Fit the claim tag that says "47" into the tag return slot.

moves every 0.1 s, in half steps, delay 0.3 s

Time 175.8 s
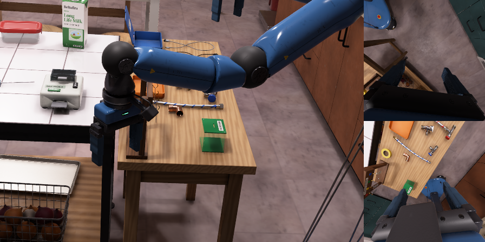C529 R548664727500600500573500568094e620631702 L476685539500600500426500432094e548639571

hold
L501502503497502501500
L500504504495504501500
L499512513489506503500
L497518524481510505500
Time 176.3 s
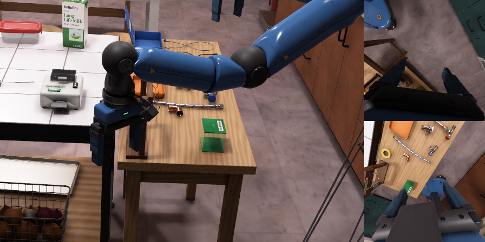C529 R548664727500600500573500568094e620631702 L476685539500600500426500432094e548639571

L500522538475514506500
L501524548470516507500
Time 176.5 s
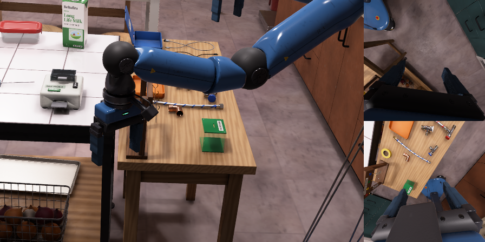C529 R548664727500600500573500568094e620631702 L476686539499600497425498434094e548640572

L507528558468518506500
L510526565469520505500
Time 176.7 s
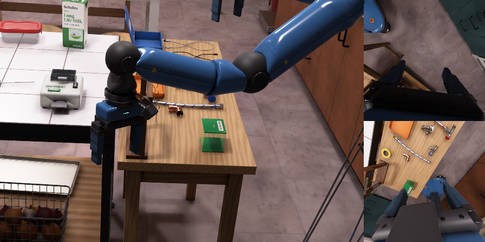C529 R548664727500600500574500568094e620630702 L475688542497599489422491438094e550644575

L515524568469520505500
L518522570471520506500
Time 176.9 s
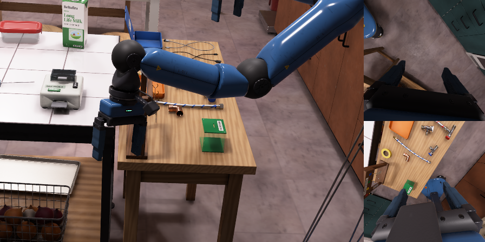C529 R548664727500600500574500568094e620630702 L476691548493597478419481444094e553650582

L523520570471520506500
L525516571471522506493
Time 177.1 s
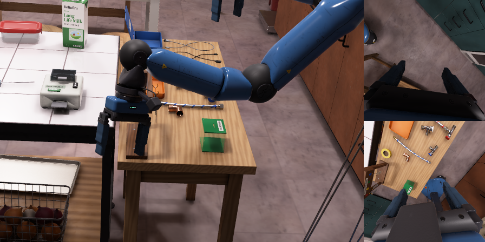C529 R548664727500600500574500568094e620630702 L477694555489594467415474454094e558657589

L527512571471522506500
L530510570471522506487
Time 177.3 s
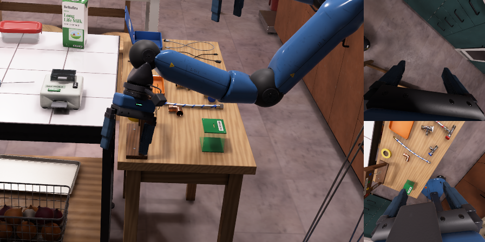C529 R548664727500600500573500568094e620630702 L479696563484589458413467463094e564662595

L531508568473522507500
L532506566473524507494
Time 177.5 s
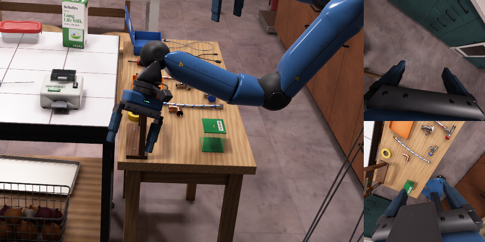C529 R548664727500600500573500568094e620630702 L482698571478584450411462475093e571667600

L531502564473524507500
L531500561473524507493
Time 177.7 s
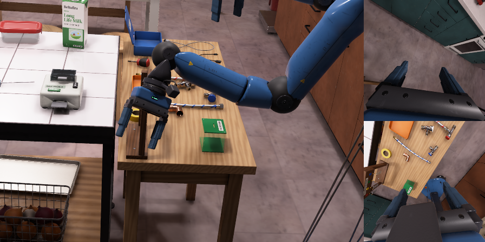C529 R548664727500600500574500568094e620630702 L486699579471577443410457487081e578671605

L530498558474524508500
L530496558474524508494
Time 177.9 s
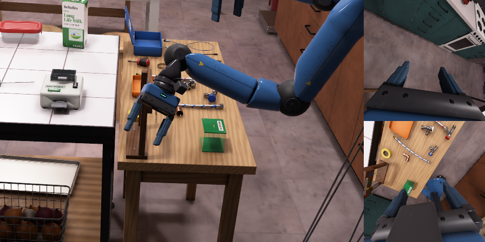C529 R548664727500600500574500568094e620630702 L489699586464570438411454500075e585674607

L528496557474524508500
L527496556476524509494
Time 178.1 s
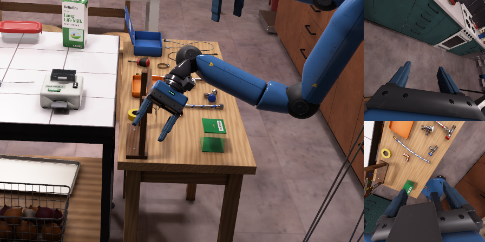C529 R548664727500600500574500568094e620630702 L493699593456562435413452513068e592676609

L524494552476526509500
L522492553476526509494
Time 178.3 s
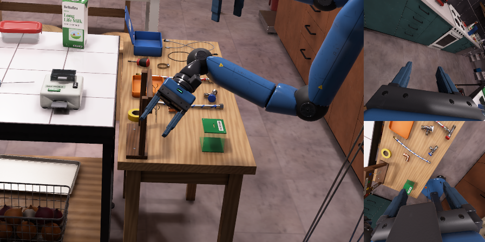C529 R548664727500600500574500568094e620630702 L496699599448554434416452526062e599677609

L521494555476526509500
L521496555476526509494
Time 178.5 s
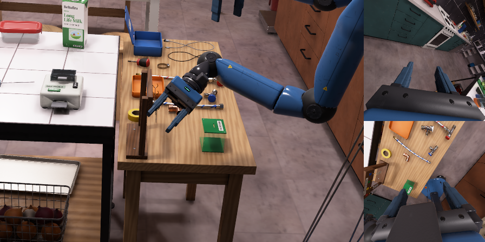C529 R548664727500600500574500568094e620630702 L499698605440546434421452538056e604678608

L518498555478526510500
L515498556478528510496
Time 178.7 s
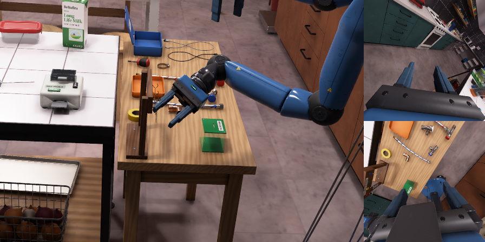C529 R548664727500600500574500568094e620630702 L501697611432538437427453550050e608679607

L514500558476528509500
L513504559477528507500
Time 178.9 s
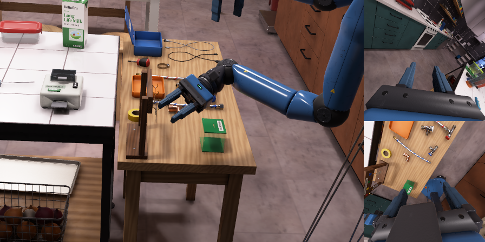C529 R548664727500600500574500568094e620630702 L504697618425530441434456561044e612679606

L509506562477528507500
L508510564477528507500
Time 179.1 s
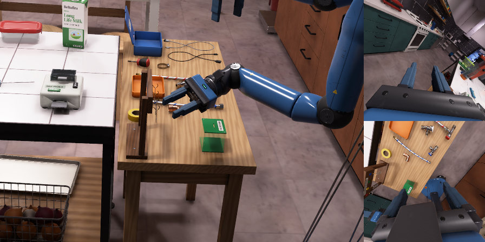C529 R548664727500600500574500568094e620630702 L505697624418522447443460571040e614680604

L507516565477528507500
L504522566478528505500
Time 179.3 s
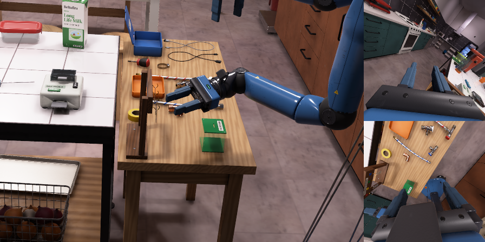C529 R548664727500600500574500568094e620630702 L507697631412515454452465580040e616680603

L501526568476528504500
L497530571475528503500
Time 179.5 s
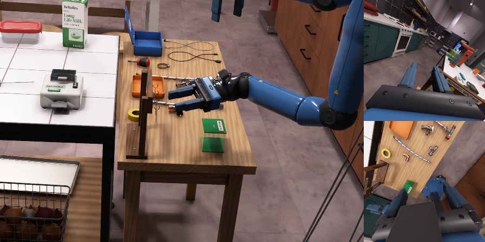C529 R548664727500600500574500568094e620630702 L508699638408509463462471588040e616680603

L494534567477526503500
L491536558479522499500
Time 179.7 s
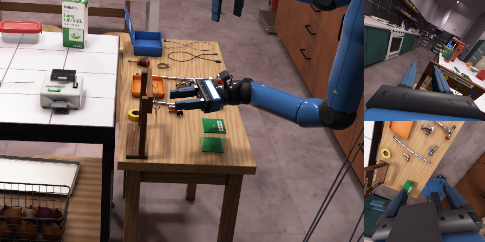C529 R548664727500600500574500568094e620631702 L508701645404504472472479593040e616680603

L489530545485516498500
L491522530489510498500
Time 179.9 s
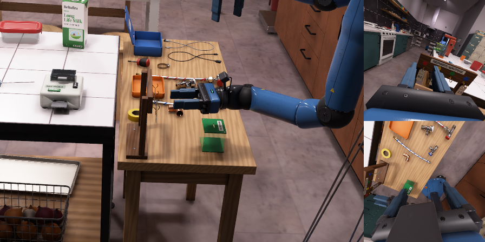C529 R548664727500600500574500568094e620631702 L508705653402501482482487598040e615680605

L493514519491508499500
L496508510
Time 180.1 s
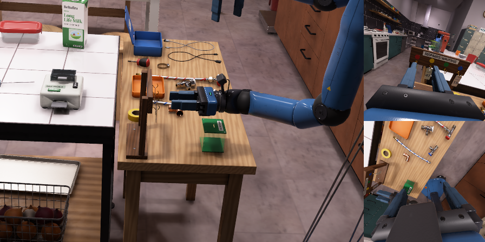C529 R548664727500600500574500568094e620631702 L506709659401500489489495599040e613679608

L498504503498502499500
hold
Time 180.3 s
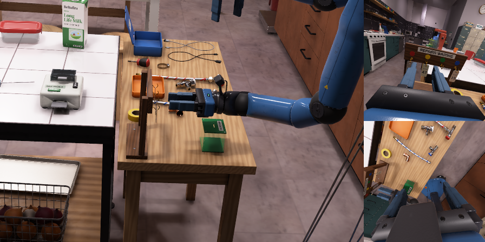C529 R548664727500600500574500568094e620631702 L505711662400500492492499600040e611679610

hold
L500500500500500500497
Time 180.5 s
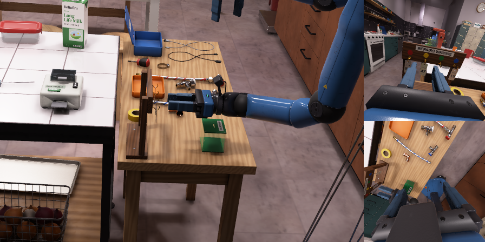C529 R548664727500600500574500568094e620631702 L505712663400500493493500600040e610679610

L493504500
L481506500
L471510498500502500500
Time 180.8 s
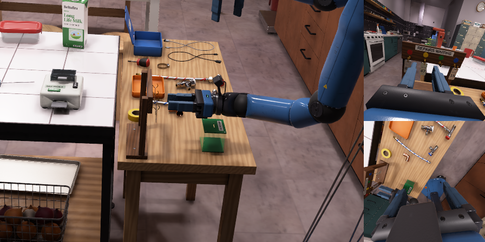C529 R548664727500600500574500568094e620631702 L505712663400500494494500600040e610679610

L466514498500504500494
L469510500
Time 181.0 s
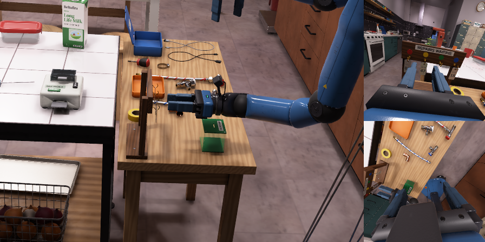C529 R548664727500600500574500568094e620631702 L504712663400500494494500600040e610679611

L475504499
L480500497
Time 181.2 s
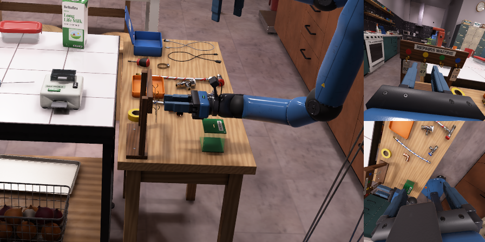C529 R548664727500600500574500568094e620630702 L501714663400500494494500600037e608679612

R503498499 L485500498
L491500499
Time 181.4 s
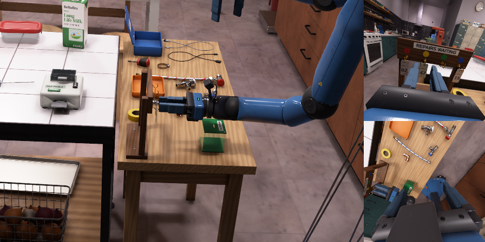C529 R548664727500600500574500568094e620631702 L498715663400500496496500600031e606678614

L497498501500500500497
L500498500500500500497
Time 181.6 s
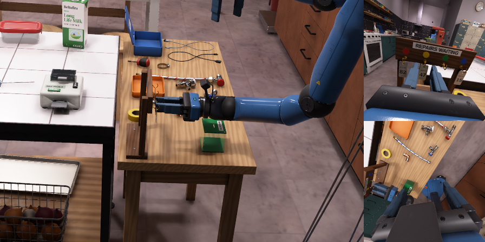C529 R548664727500600500573500568094e620631702 L495715662400500496496500600031e604678615

hold
hold
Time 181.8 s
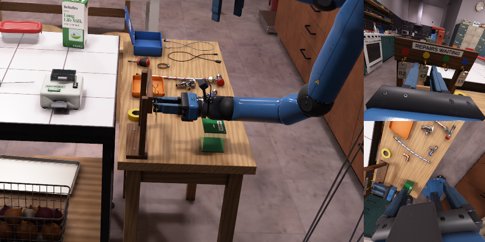C529 R549664727500600500574500568094e620631702 L494715662400500496496500600031e603678616

L501500498500500500488
hold
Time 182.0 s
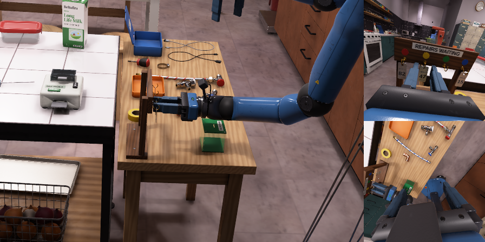C529 R549664727500600500574500568094e620631702 L494715663400500496496500600031e603678616

L500500500500500500494
hold
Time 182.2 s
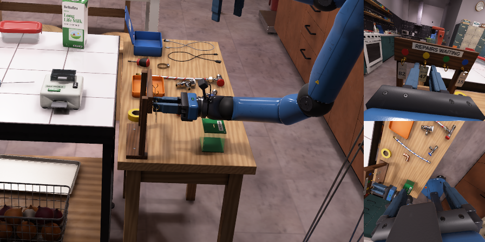C529 R548664727500600500574500568094e620631702 L494715662400500496496500600021e603678616

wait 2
L501498498500498496500
L503500499502498489500
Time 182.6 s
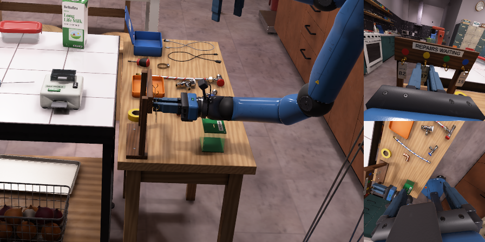C529 R549664727500600500573500568094e620631702 L494715662400500496496500600020e603678616

L504500500502498482500
L505498499501500475500
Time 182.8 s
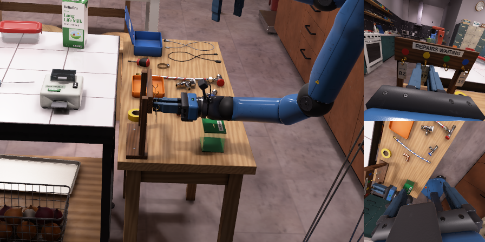C529 R548664727500600500574500568094e620631702 L494715662400500495495500600020e603678616

L505500499502500471500
L505500499503500469500
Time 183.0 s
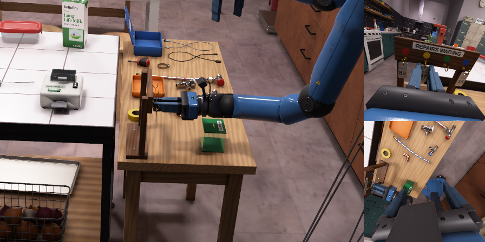C529 R548664727500600500574500568094e620631702 L494715662400505494494500600020e604678615

L504500500503500469500
L504500500503500469500
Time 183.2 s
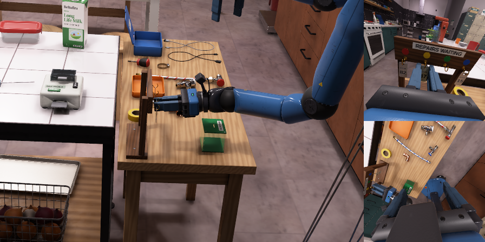C529 R548664727500600500574500568094e620631702 L495715662401516494494500600020e606678613

L504500500501500468500
L506500501501500468500
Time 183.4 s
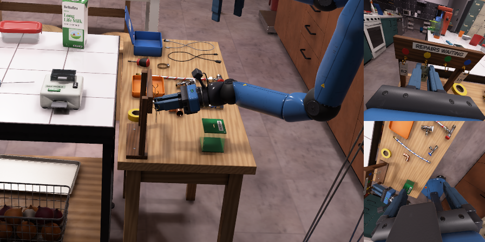C529 R549664727500600500574500568094e620631702 L495715662404527495494500600020e607679612

L506498501503500469500
L505498499503500469500
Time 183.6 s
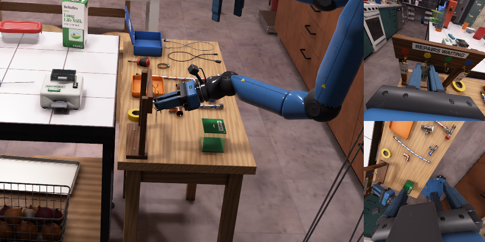C529 R549664727500600500573500568094e620631702 L496715662408539495494500600020e607679611

L504500500501500468500
L504500500501500468500
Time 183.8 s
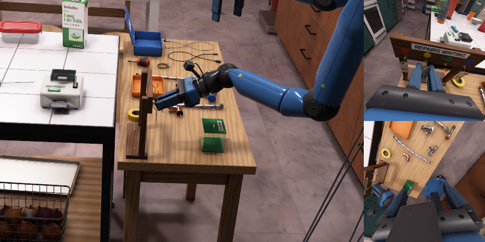C529 R548664727500600500574500568094e620631702 L496715662413549495494500600020e607679612

L504498500503500469500
L504498500503500469500
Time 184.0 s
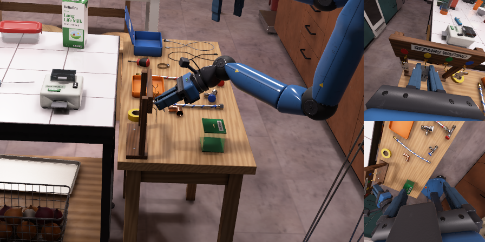C529 R549664727500600500574500568094e620631702 L497715662420559496495500600020e605678612

L504496500503500469500
L505498499502500466500
